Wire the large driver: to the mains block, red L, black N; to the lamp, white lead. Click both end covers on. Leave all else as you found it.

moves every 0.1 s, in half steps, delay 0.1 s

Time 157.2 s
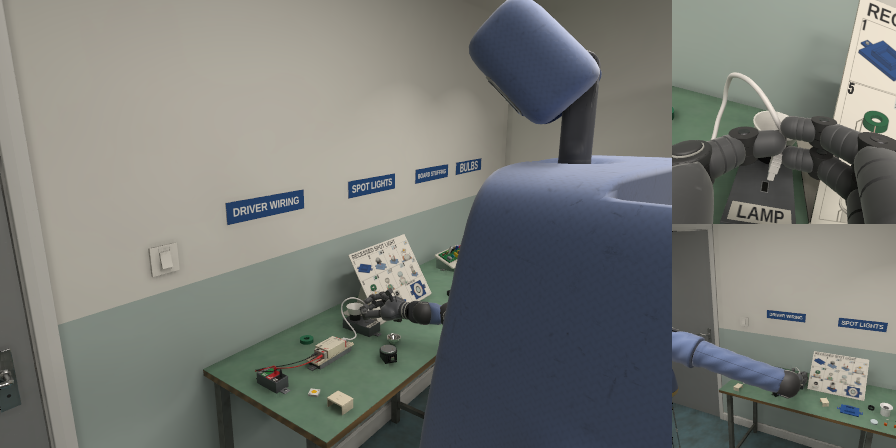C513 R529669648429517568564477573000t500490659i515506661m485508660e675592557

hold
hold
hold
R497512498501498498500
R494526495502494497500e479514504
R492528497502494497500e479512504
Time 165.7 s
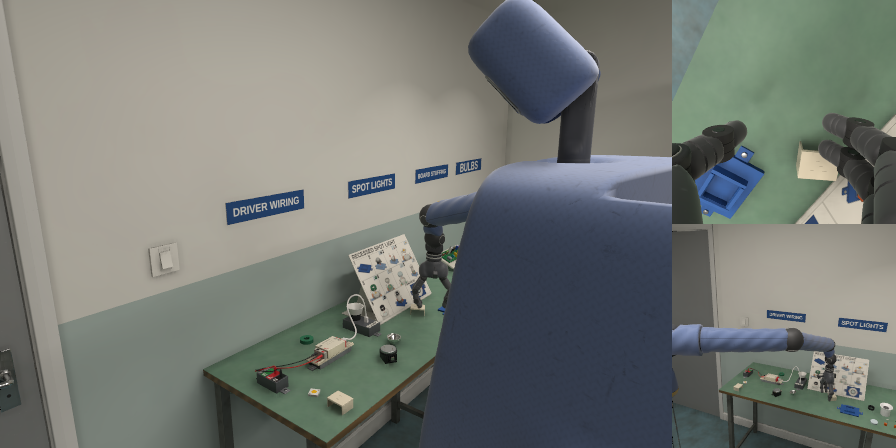C513 R596675666500600500402499518075t500450677i515548678m485548678e643552573

R496504502498500499500 B534491500
B535490500
B533490500
B525493500
B514496500
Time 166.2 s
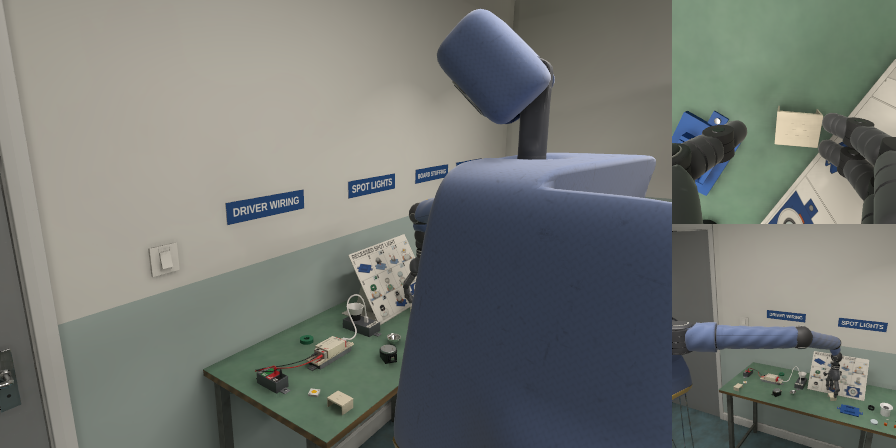C513 R589676683500600500402500518075t500450677i515548678m485548678e636552589

hold
hold
hold
hold
hold
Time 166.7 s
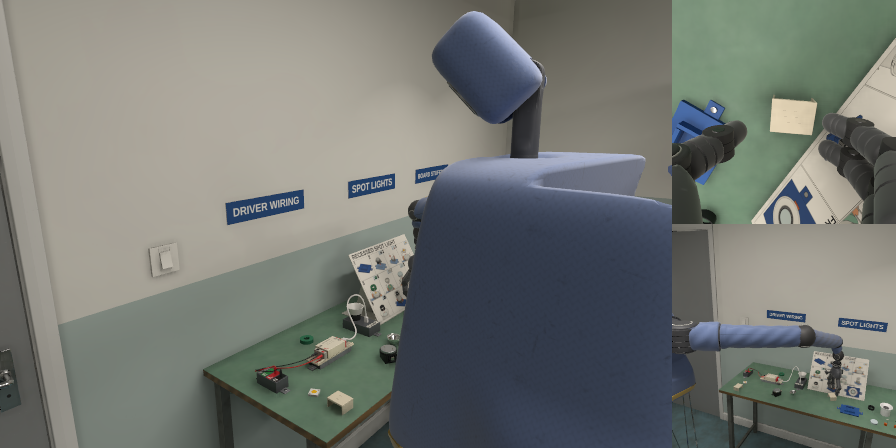C513 R588674685500600500402500518075t500450677i515548678m485548678e636551592

R491518496500504500500
R484534491500506500500
R487544490500506500500
R494542495
R499540494
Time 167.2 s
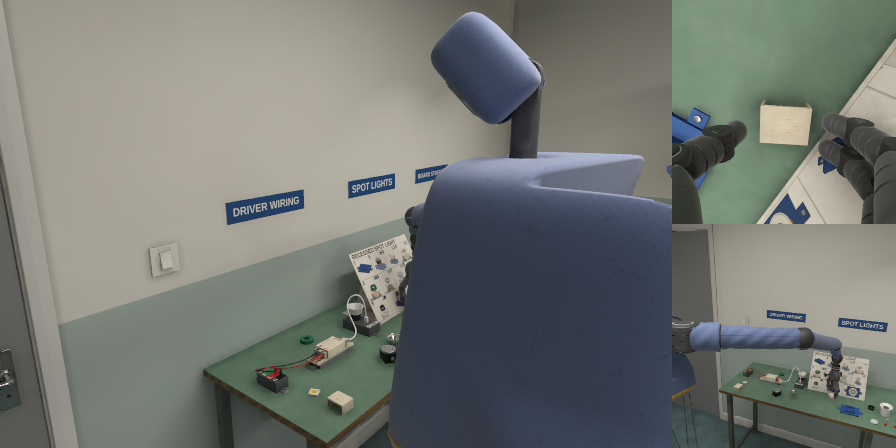C513 R586682685500600500402500522075t500450677i515548678m485548678e632556593

R501532496
R501518496
hold
hold
hold
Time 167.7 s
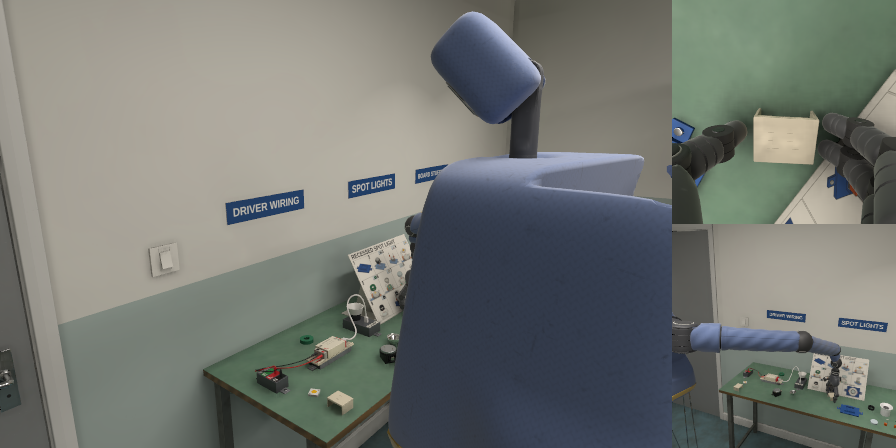C513 R586689685500600500402500522075t500450677i515548678m485548678e630561592

Rt500507492i500492490m500492489
Rt500511487i500488485m500488484
Rt500512484i500488484m500489484
Rt500512494i500496500m500496500
Rt500516499i500491503m500491504
Rt500525496i500482500m500482501
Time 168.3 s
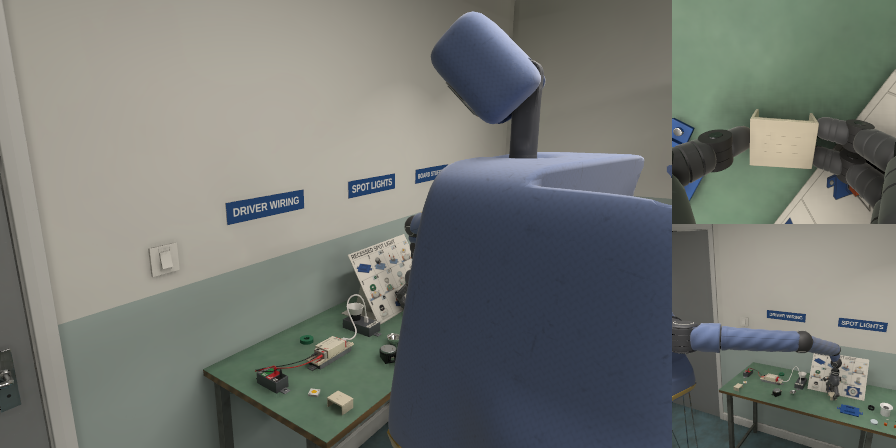C513 R586689685500600500402500522054t500461663i515538664m485537664e630561592

Rt500525493i500476494m500476494
Rt500526488i500476491m500477491
hold
Ri500478491
Ri500479492
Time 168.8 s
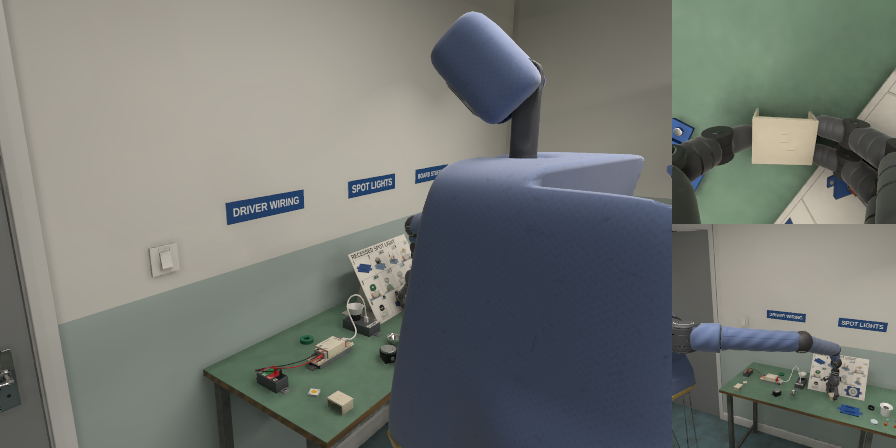C513 R586689685500600500402500522051t500462668i515536668m485536668e630561592

R505476494
R512444487503502500500
R512428474510504500500
R501434458518506503500e599462484
R489444452521508506500e598470476
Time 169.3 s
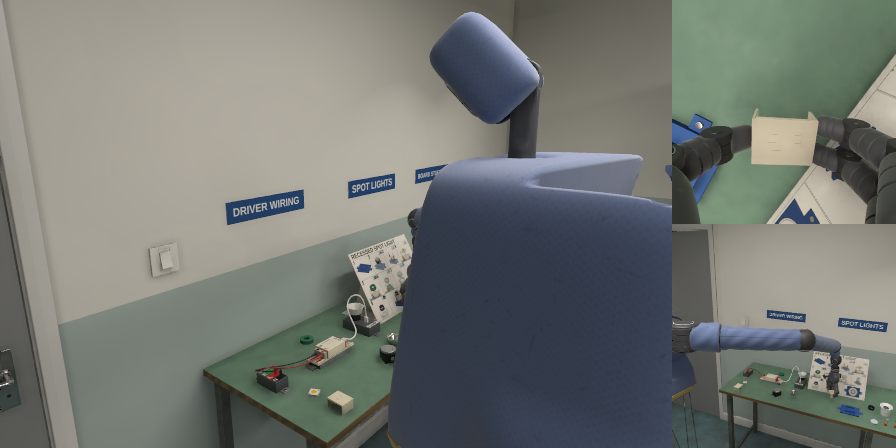C513 R587681683500600503403499523051t500462667i515536668m485536668e640555591

R470454437524510505500
R451466418527510508500
R442474407524510511500e572500474
R444474405519512512500e552498481
R442474404516512512500e534498485
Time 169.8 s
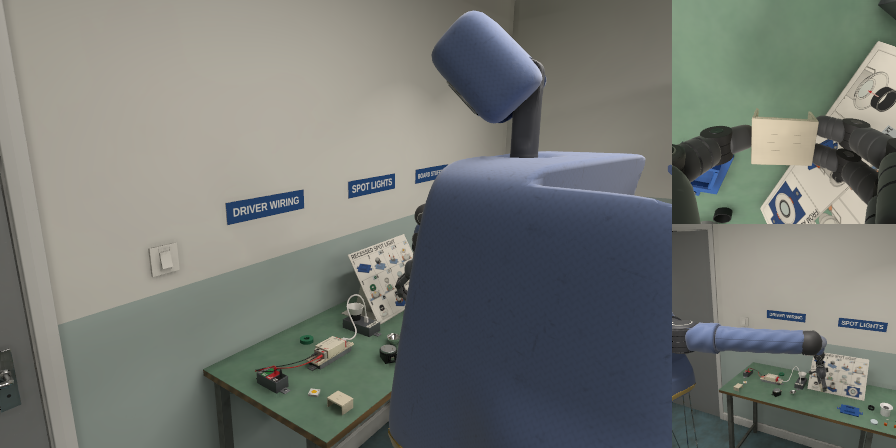C513 R578670665495596526406487530051t500462667i515536668m485536668e666549584

R442476404514510511500
R440478407509510512500
R437482410503510510500
R432484414498510509500e472498511
R427488418494510508500
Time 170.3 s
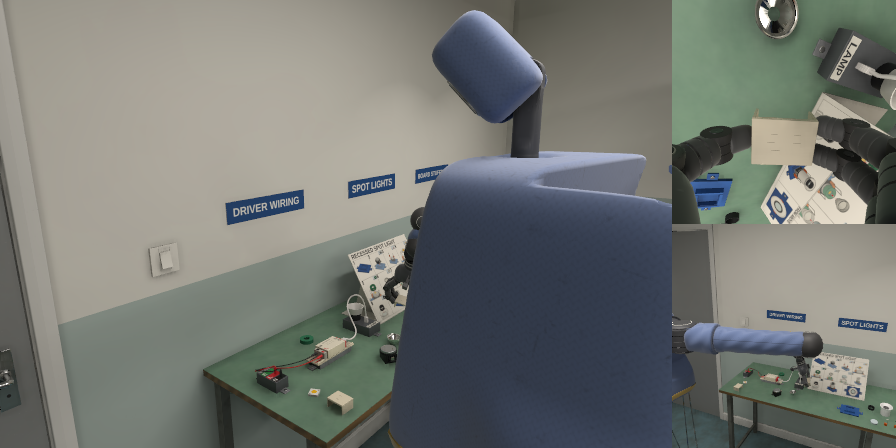C513 R563664641489592538411474538051t500462667i515536668m485536668e671549583

R422492421491510506500
R419496424486510505500
R417496428484510505500e431500526
R417496428482510504500e425498524
R410500443480510500500e405498526
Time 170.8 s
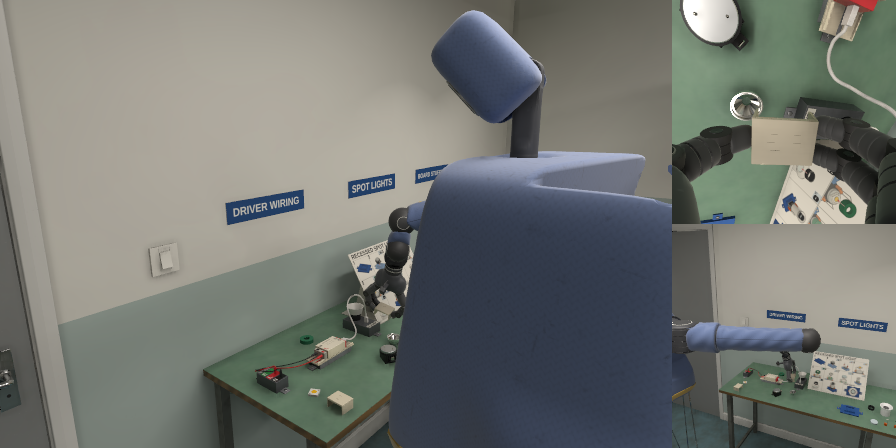C513 R542663620487594531417473549051t500462667i515536668m485536668e655549588

R401506466475510494500
R392512487471510488500
R391516498470512487500
R412524501476510489500e368518509
R443532500482508491500e396498502
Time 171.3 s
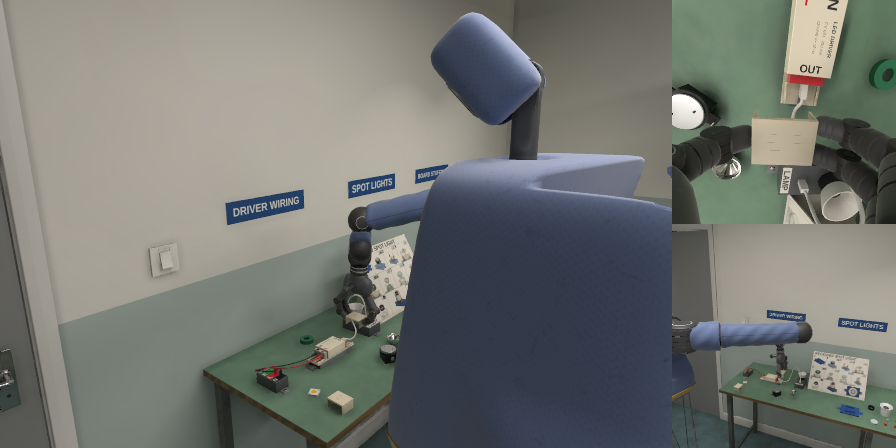C513 R516666611496600509422491562051t500462667i515536668m485536668e622550594

R472524497491504496500e437490500
R491506498497502500500
hold
R501496498
hold
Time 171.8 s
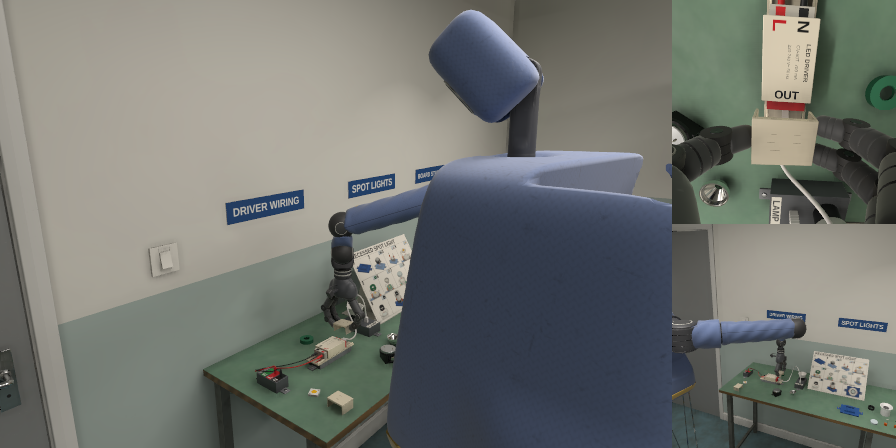C513 R508672611500600500424500565051t500462667i515536668m485536668e608549593

Rt500526489
hold
R500496500
hold
hold
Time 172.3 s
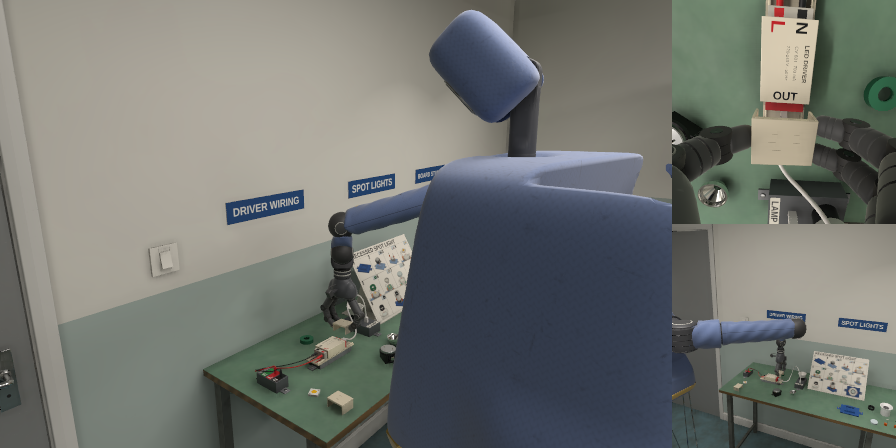C513 R507672611500600500424500565051t500462667i515536668m485535667e607549593

hold
R499520494506498502500
R500542493509498504500
R502546494508498503500
R501532496
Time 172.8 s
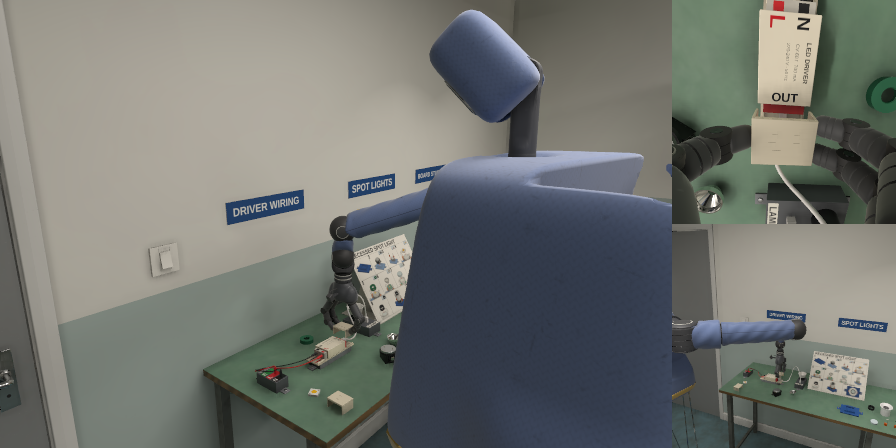C513 R507676611498600503423497564051t500462667i515536668m485535667e608551593

R498520496503500502500
R498516496
R499514494e493506500
R499512494e490506500
R500510497
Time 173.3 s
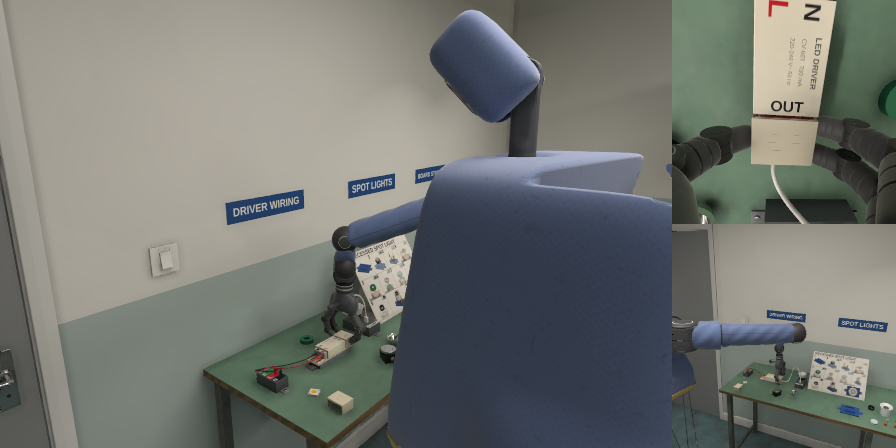C513 R507683611497600505423494564051t500462667i515536667m485536667e608555593

R501512498
R502518497
R502522497
R502522497t500527488i500480494m500481494
hold
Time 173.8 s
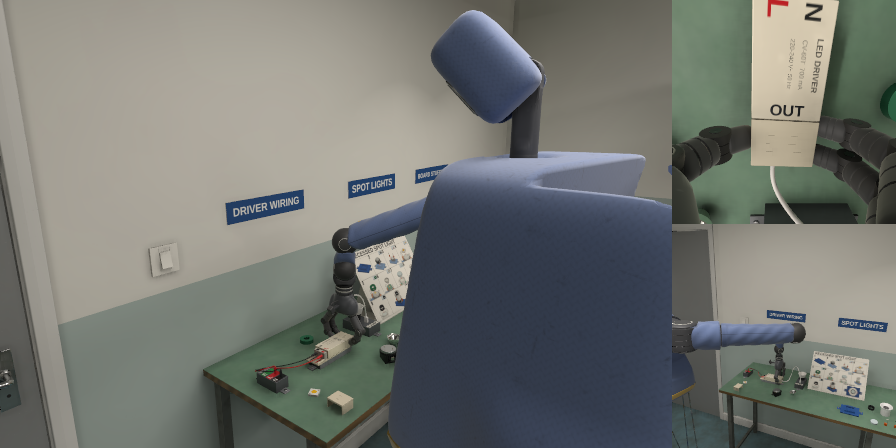C513 R507684611497600505423494564051t500462666i515536666m485536666e608556593

hold
hold
R501508498t500523492i500483496m500484496
R501498498t500518495i500487498m500487498
R501496498t500514497i500491499m500491499
R500496497t500509498i500494500m500495500
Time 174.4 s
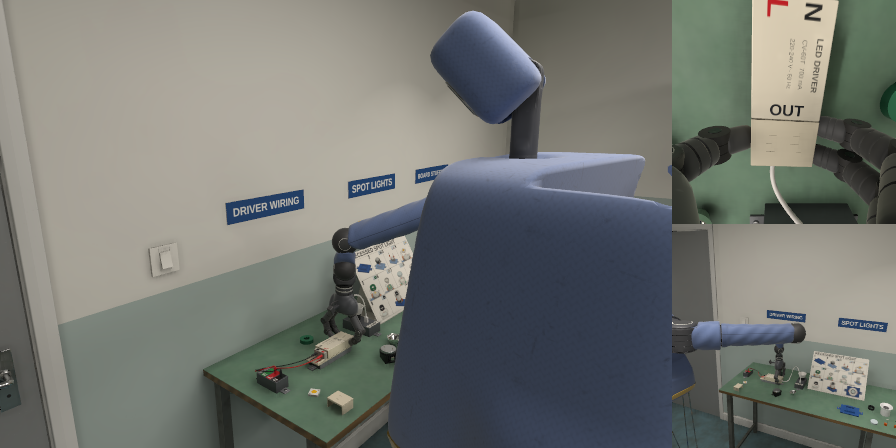C513 R507684611497600505423494564052t500461666i515536666m485536666e608556593

R500494497t500505499i500498500m500498500
R500492497t500504499i500499500m500499500
R500492497t500503499i500499500m500500501
Rt500502499i500499500
Ri500500501
Rt500501500m500500499
Rm500500499
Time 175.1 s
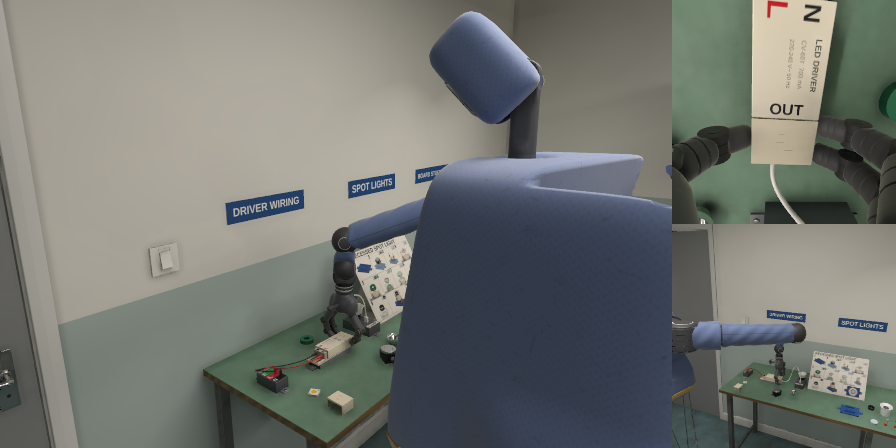C513 R507684611497600505423494564056t500460667i515538668m485538668e608555593

R500494497t500501500m500499500
Rt500500501i500500501m500500502
R500494497t500499502i500502503m500502504
R501492498t500498504i500503505m500504506
R501478498t500497506i500505507m500505507
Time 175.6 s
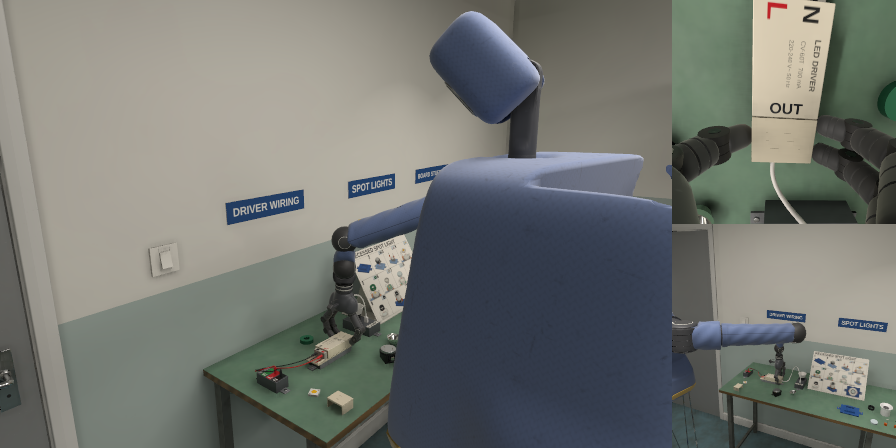C513 R507683611497600505423494564059t500458669i515540670m485539670e608555593

R500462497t500494508i500507507m500506507
R498452496t500495505m500505504e499478502
R499446494501496498500t500496502e502470504
R501436486510474503500t500498500m500502500e520464500
R500432473521448506500e540458500
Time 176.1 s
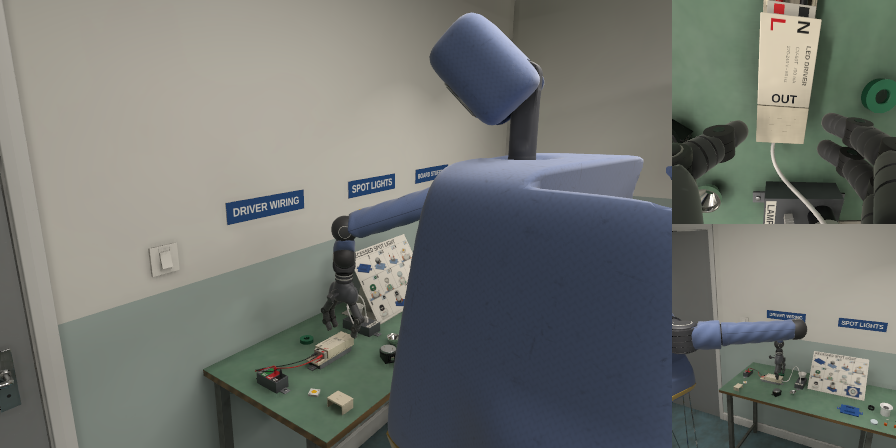C513 R507672611496600506421493561073t500451677i515548678m485547678e610550594

R499436454528430506500m500501500e546460499
R498452436532422504500e540466497
R496472415534418501500
R496490399534416495500
R493498392532414491500e494496501
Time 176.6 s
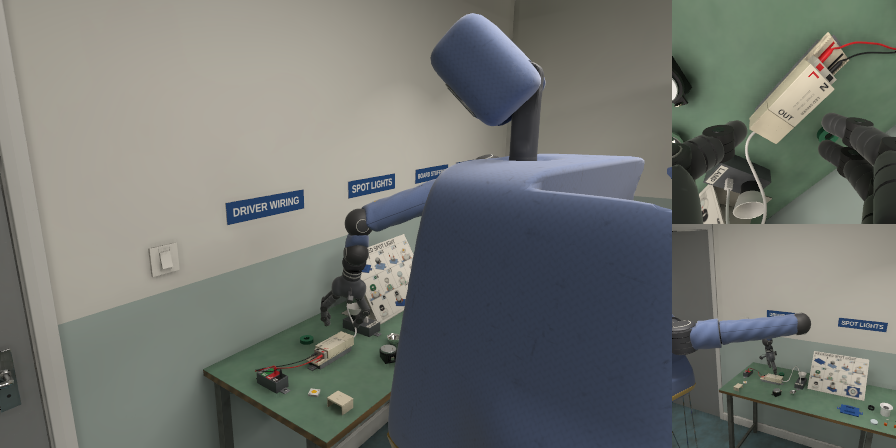C513 R507660598483595525402482502075t500451677i515548678m485548678e620539593

R494502388531414486500e482494501
R492500387528414483500e474494501
R494500388524414481500e470496500
R494498391518412476500e461488498
R493496390514412471500e450478497
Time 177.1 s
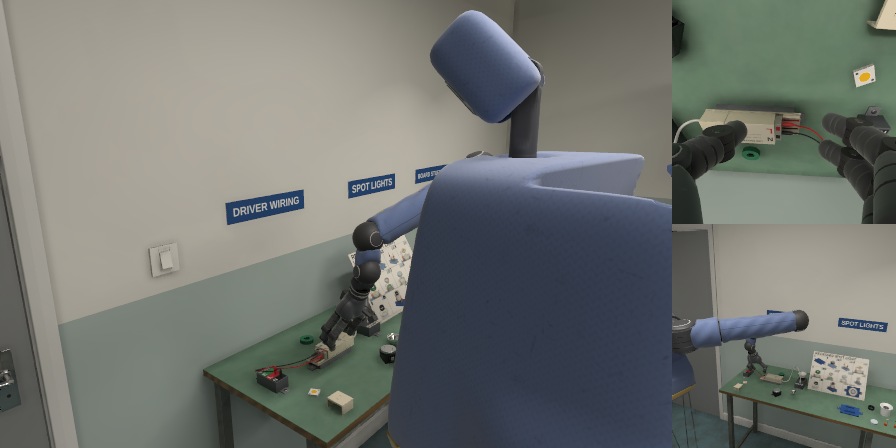C513 R505661566470590531438506422075t500451677i515548678m485548678e614537593

R490496393511412468500e432476494
R490498393508414466500e422476491
R490500397501416466500e421480488
R491508408496418465500e422488487
R493532430492420464500e433506490
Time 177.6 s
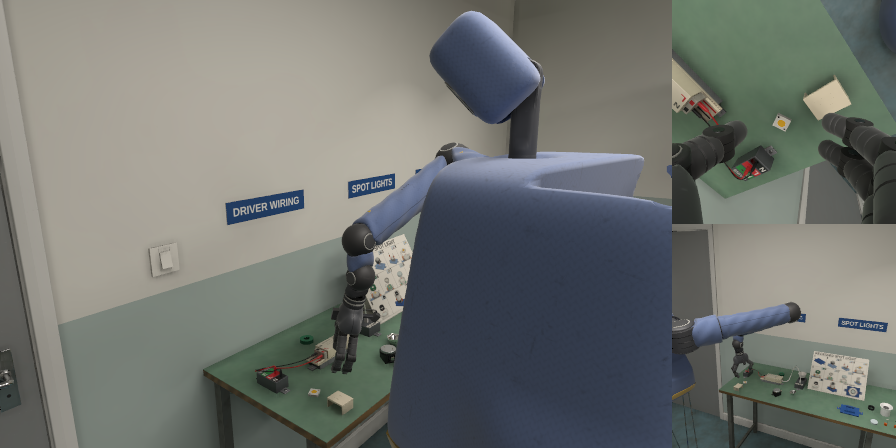C513 R503661538478596516518520404075t500451677i515548678m485548678e593530591

R493554452488424466500e434524488
R494560468487434470500
R494550478490448477500
R498532486494470488500
hold
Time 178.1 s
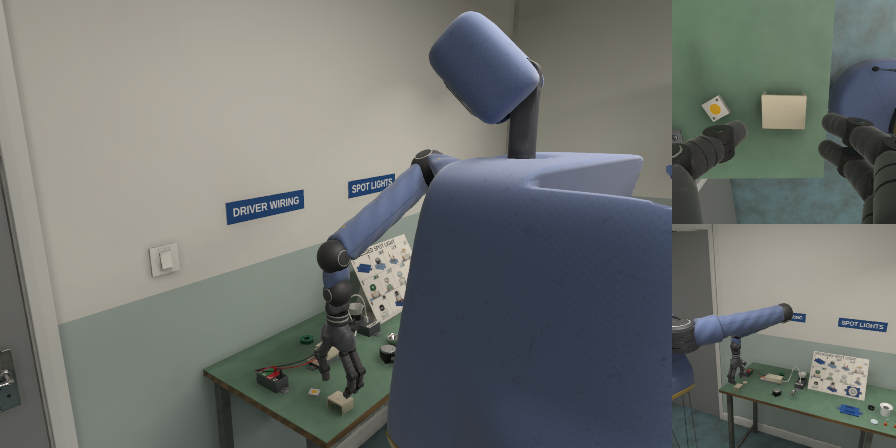C513 R503675527500600500572500431075t500451677i515548678m485548678e575534587

hold
hold
R504516508
R508536516
R509544512
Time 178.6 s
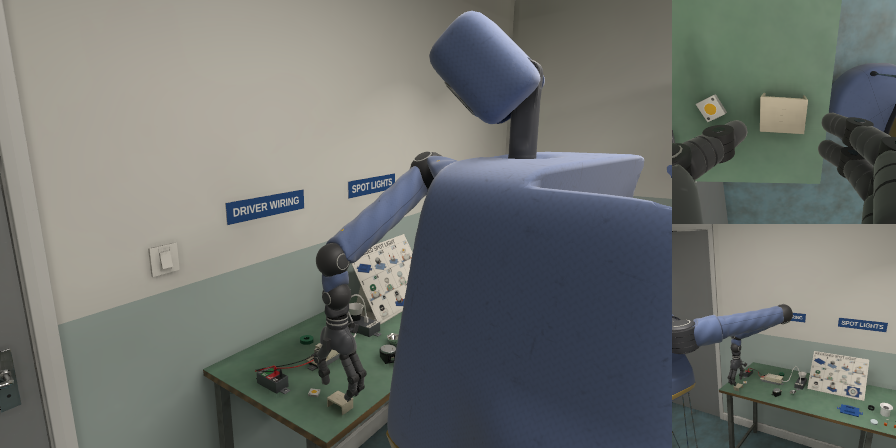C513 R503677528500600500573500432075t500451677i515548678m485548678e574536587

R503542502e499530502
R500538497
R498532496
R500518497
hold
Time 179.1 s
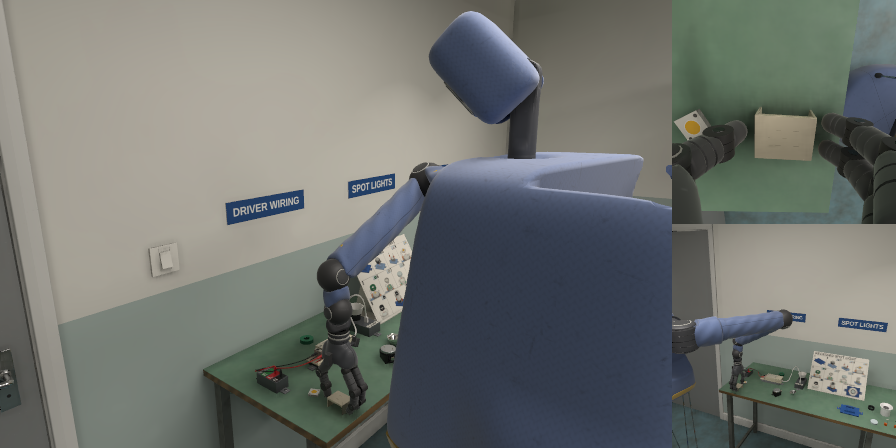C513 R504688529500600500573500432075t500451677i515548678m485548678e574544587

R501498498
hold
Rt500504496i500496495m500496496
Rt500509490i500488484m500488485
Rt500512484i500488483m500487483
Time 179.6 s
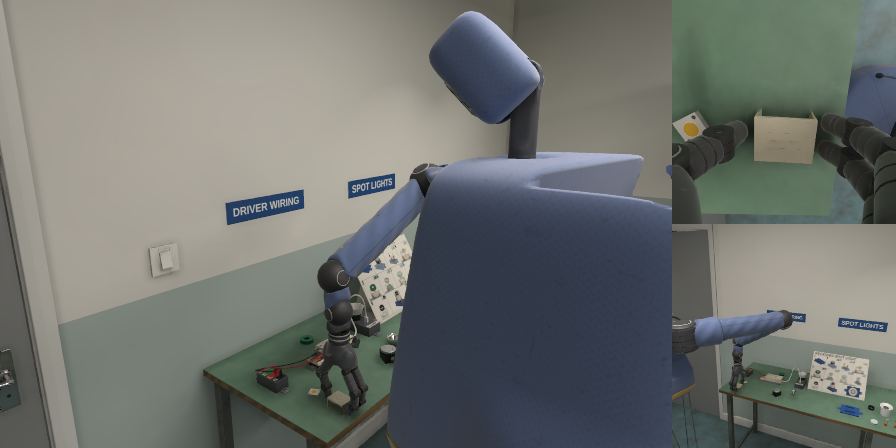C513 R504688530500600500573500432069t500453675i515545676m485545676e574544587

Rt500511491i500499500m500498500
Rt500513498i500495503m500495503
Rt500521497i500485500m500484500
Rt500524493i500474491m500474491
Rt500525491i500475492
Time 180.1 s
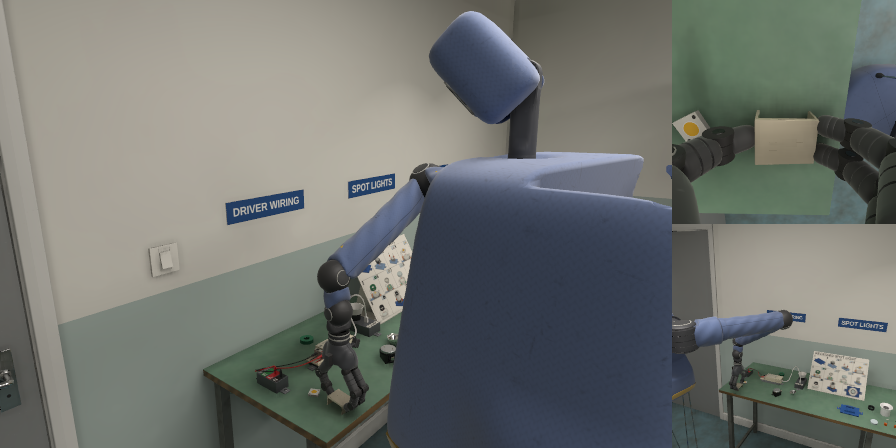C513 R504688530500600500573500432052t500463667i515538669m485538670e574544587

Rt500526488i500477490m500476490
Rt500527486m500478491
hold
R500494497i500480492m500480492
R497468508502500501500
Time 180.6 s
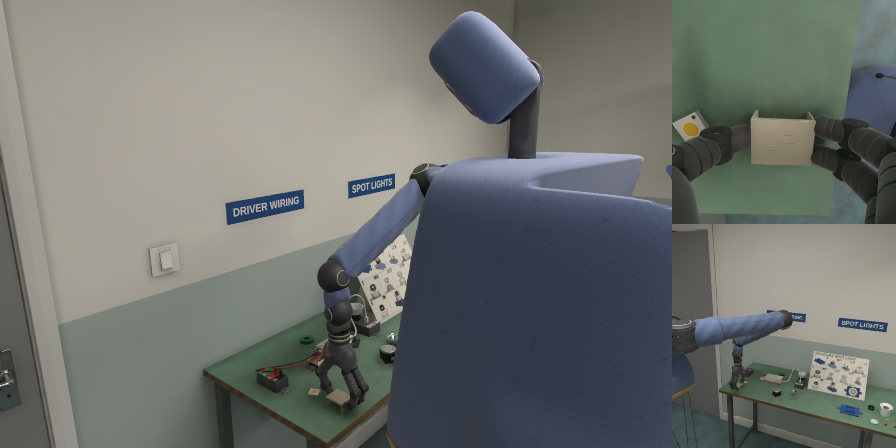C513 R504688530500600500573500432051t500461667i515535667m485535667e574544587

R494438518505500506500
R493418522511500516500e542442507
R492416524516498522500
R487422540521498526500t500526489i500479493
R481438556522500524500
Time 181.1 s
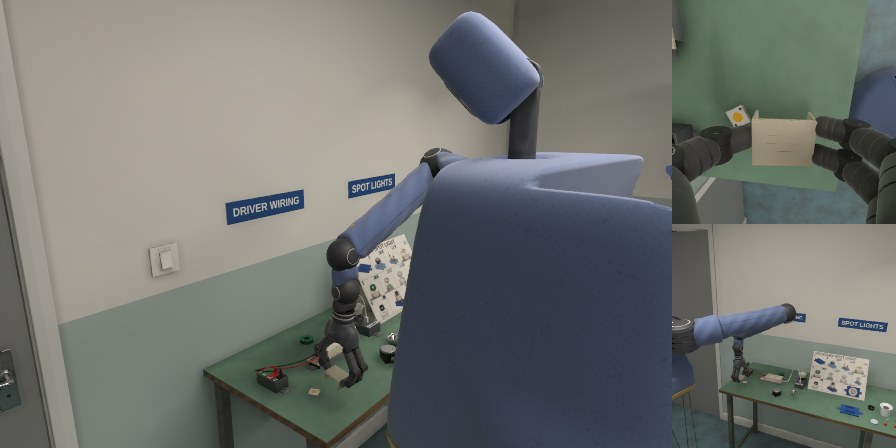C513 R502671536487599509573515433051t500462666i515536667m485536667e582533589

R475464574517500518500e550484507
R469486584513498510500e544496508
R466496592506498502500e531504506
R466496595499498494500e516502502
R465494596492498487500e498496499
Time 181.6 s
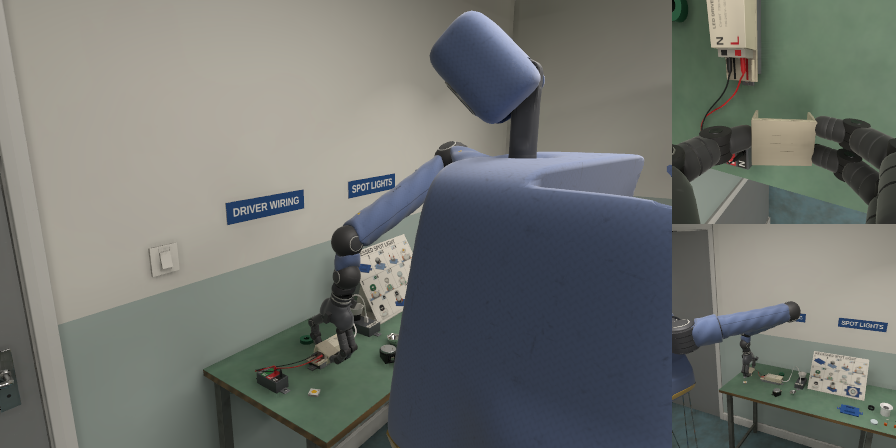C513 R494665558478596519571529436051t500462667i515536667m485536667e592529590

R465496594488500483500e482496497
R465502586483500480500e462502494
R470510577481498478500e449508492
R479524554483498480500
R487534530488500486500
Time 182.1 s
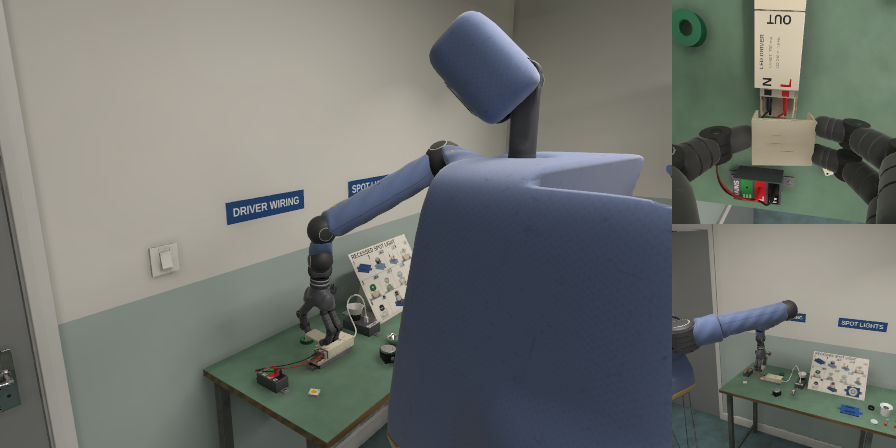C513 R486667581495600504575507435051t500462667i515536667m485536667e585528589

R496526512493500492500
hold
hold
hold
R500522500500502497500
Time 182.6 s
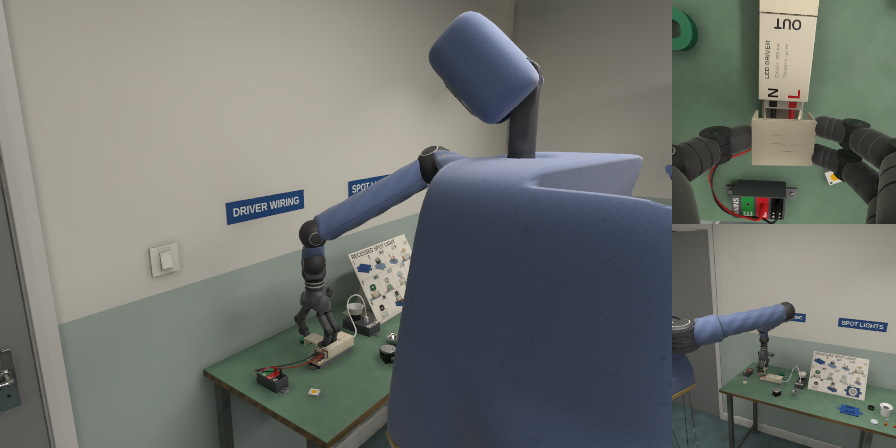C513 R485671584500600499576500435051t500462667i515536667m485536667e579531588

R501544506498502493500
R502544504498502493500
R499530502
R500520497
R502514497500500500500
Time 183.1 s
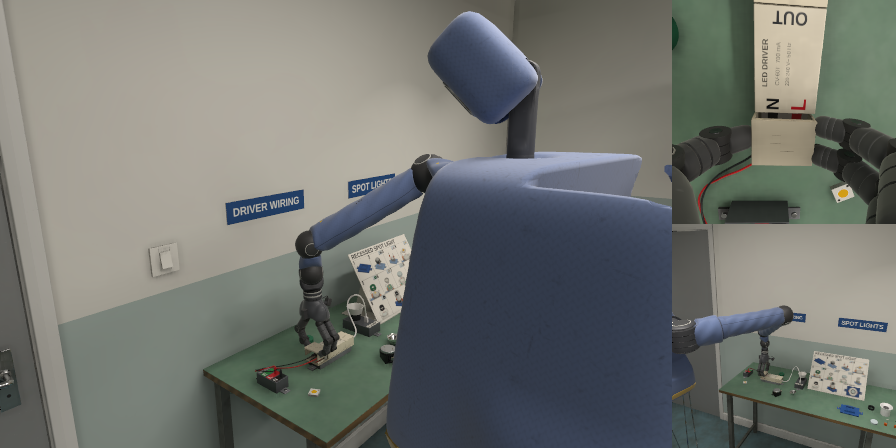C513 R485681585504600498575495434051t500462667i515536667m485536667e575537587

R501510498
R500510500
R498512499
R500512497
R500518497t500526491i500479493m500479493
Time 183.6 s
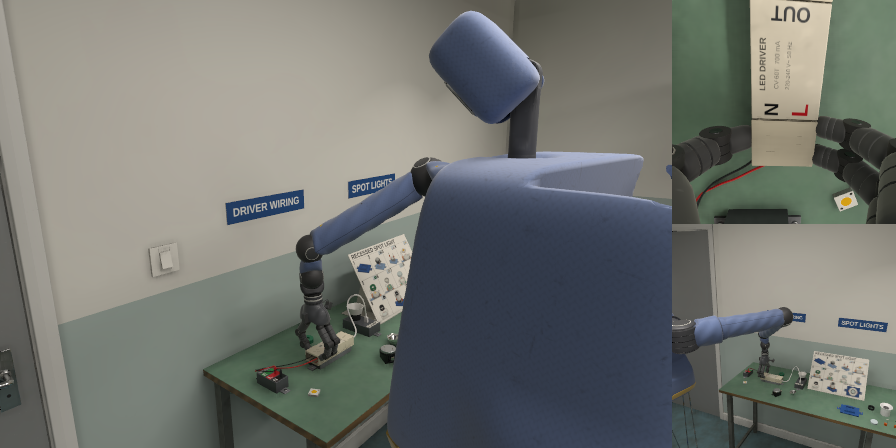C513 R485684585504600497575495434051t500462666i515536666m485536666e574540587

R500522497
R500522497t500527488i500480495m500480495
hold
hold
Rt500525490i500481496m500481496
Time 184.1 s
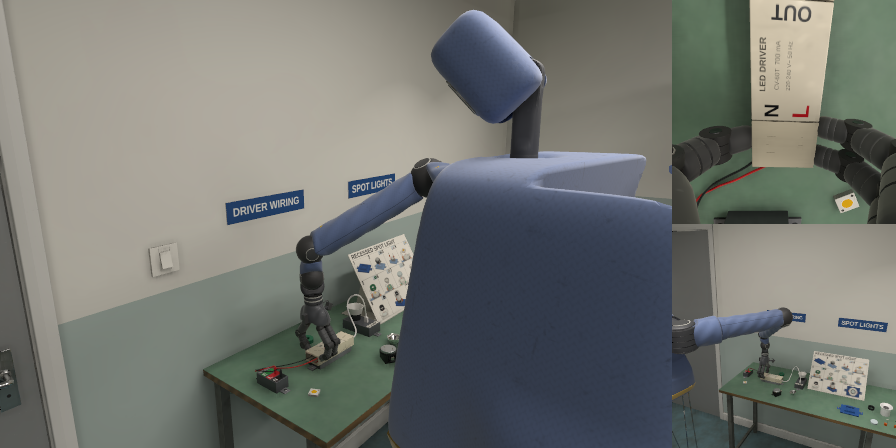C513 R485684586504600497575495434051t500463665i515536665m485537665e574541587

R500516497t500523491i500483496m500482496
R500508497t500518494i500486498m500486498
R500500497t500514496i500489499m500489499
R500498497t500509498i500493500m500493500
R500496497t500505499i500496501m500496501
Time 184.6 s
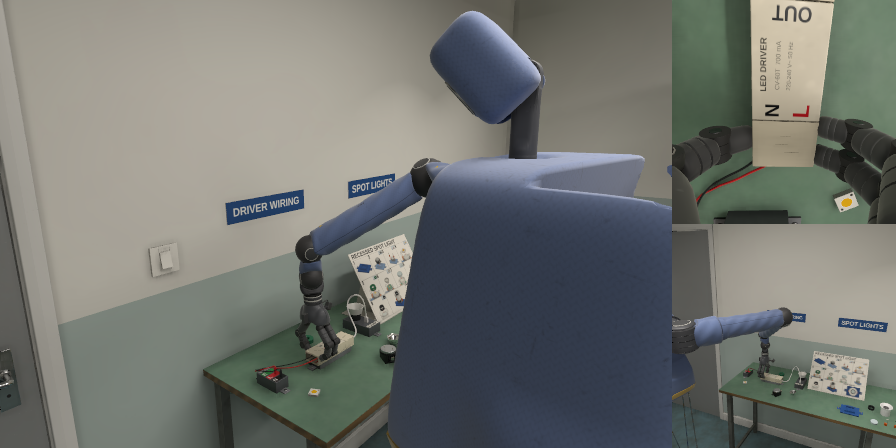C513 R485684586504600497575495434052t500462666i515537666m485537666e574541587

R500494497t500503499i500497500m500497500
R500492497t500502499i500498500m500498500
Rt500502499i500498500
Rt500501499i500499500m500499500
hold
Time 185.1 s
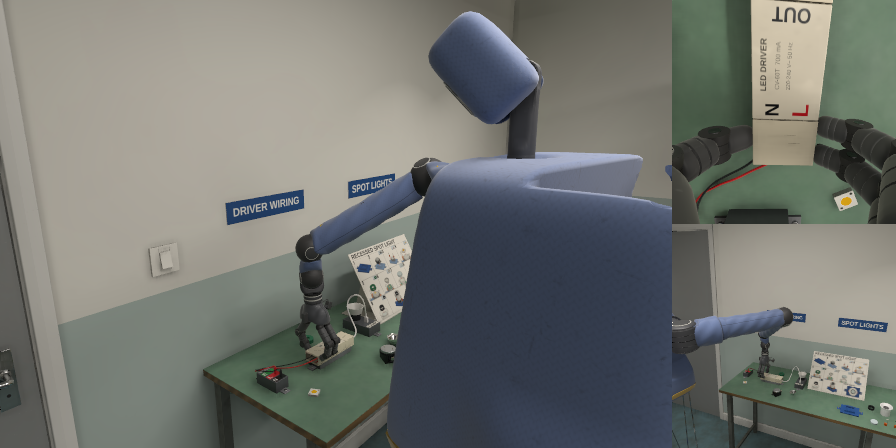C513 R485683586504600497575495434055t500461666i515538667m485538667e574540587

Rt500501500i500499500
Rt500501500m500499500
Ri500499500
R500494497t500499501i500501501m500501501
Rt500499503i500502504m500502504
Rt500496506i500503506m500504506
Rt500497506i500505508m500505508
Rt500492507i500506507m500506507
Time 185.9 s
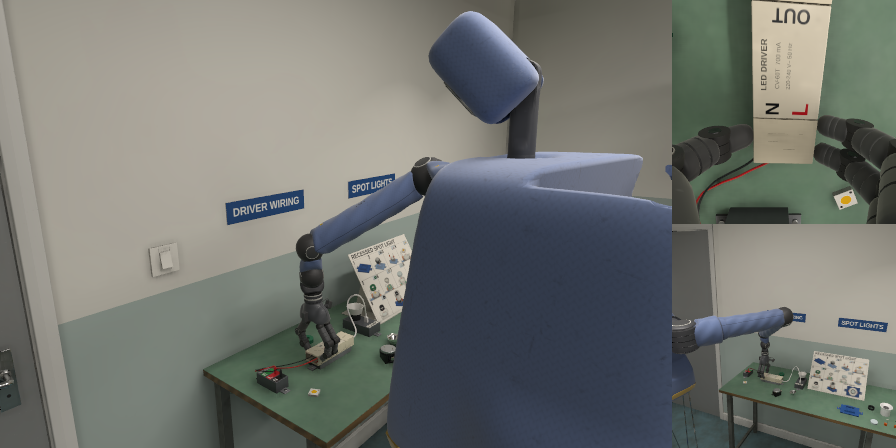C513 R485683586504600498575496434060t500458670i515541671m485542671e575540587

hold
Ri500503502m500502502
hold
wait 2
R500494497e494496498
R500478497
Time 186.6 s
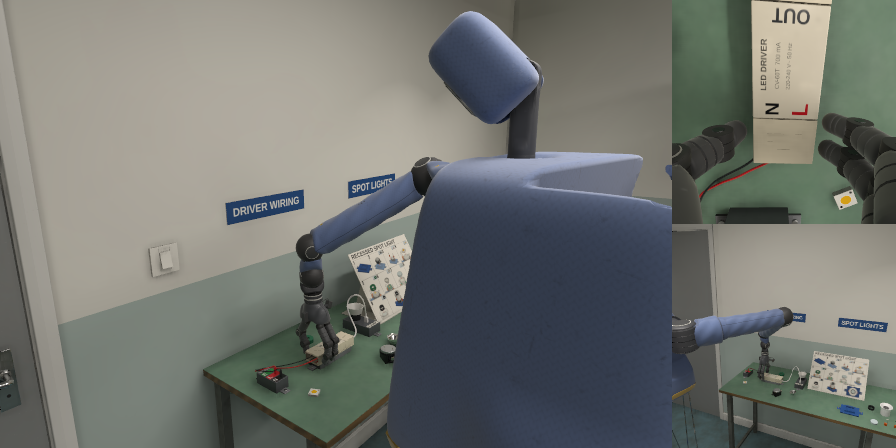C513 R485683586504600498575495434075t500450677i515548678m485548678e575540587

R500462497
R502452497
R501448496502500501500
R502446494508500506500
R507450490515500514500
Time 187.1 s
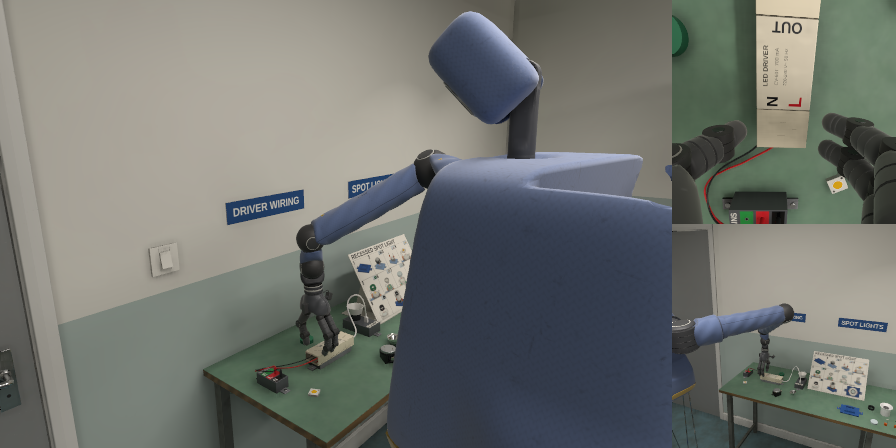C513 R485674585503600498575496434075t500450677i515548678m485548678e577533587

R521452478518500519500
R532454464522500521500e579472512
R539460454523500522500e580476510
R542462451525500524500e578486509
R544464451523500522500e572492507
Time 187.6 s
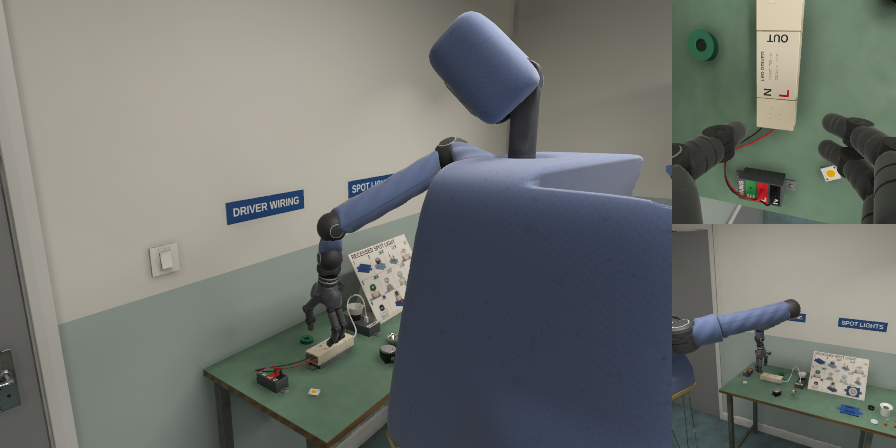C513 R491662580486598516573521435075t500450677i515548678m485548678e595525590

R540466453522500521500e564496505
R534472461518498519500e550500503
R526478469514498515500e539502502
R513486482507500508500
R504494491
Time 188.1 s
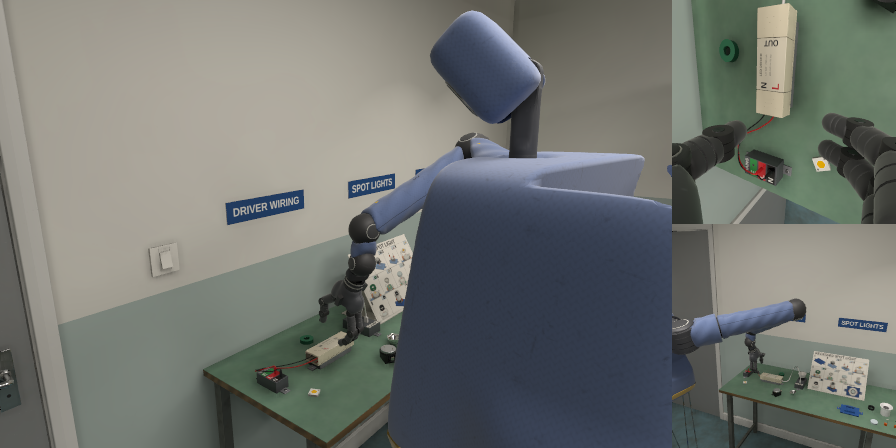C513 R501654570468589533567546442075t500450677i515548678m485548678e609523591

hold
hold
hold
hold
hold
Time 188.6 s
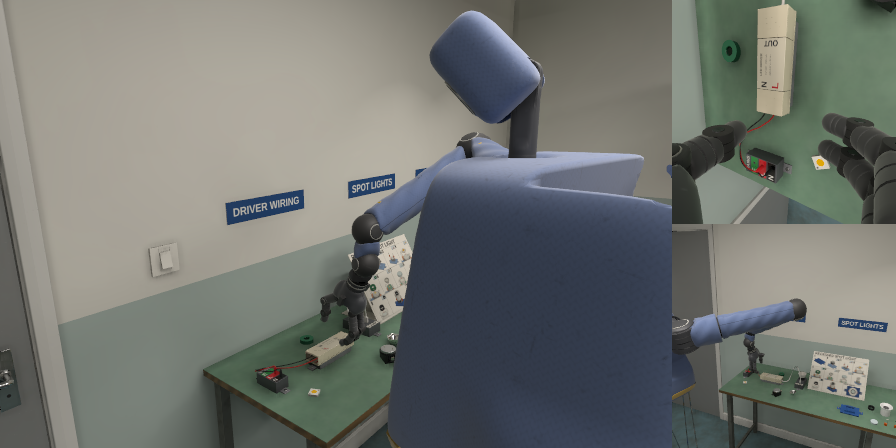C513 R502653569467588533567547442075t500450677i515548678m485548678e609522591

hold
hold
hold
hold
hold
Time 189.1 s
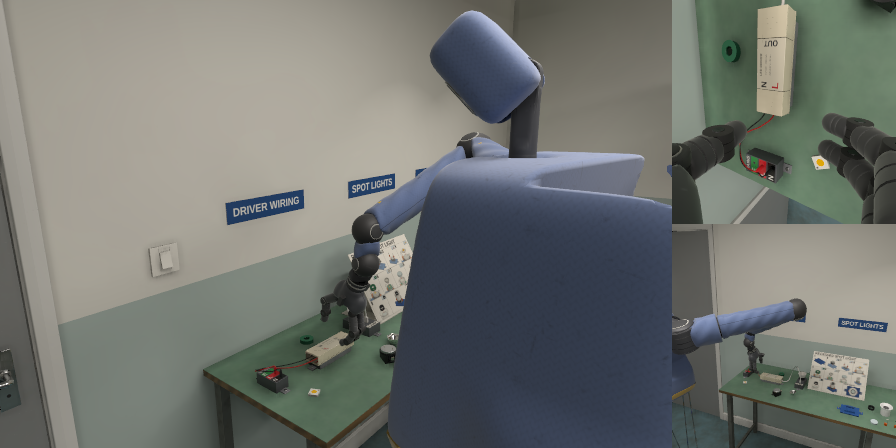C513 R502653569467588533567547442075t500450677i515548678m485548678e609522591

done
